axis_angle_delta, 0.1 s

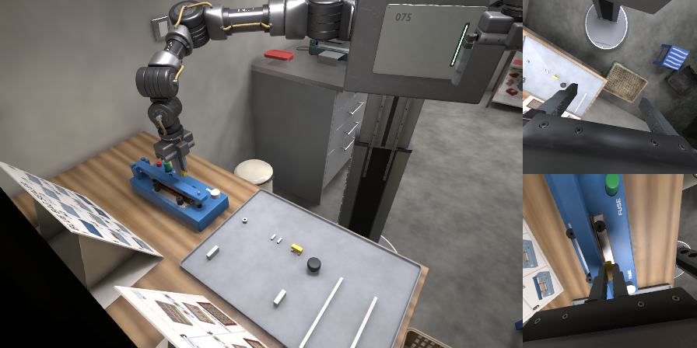R 375 -619 136, 0 1 -100, -95 33 0, 11. L 296 112 466, 0 0 -100, 0 100 0, 110. Camera 991 -151 714, -73 -24 -64, -30 95 -2

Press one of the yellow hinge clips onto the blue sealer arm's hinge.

right position: -0.6 -7.3 0.9; rotation: -0.71 -0.43 0.56 0.9; gripper: 0.0
left position: 0.0 0.0 0.0
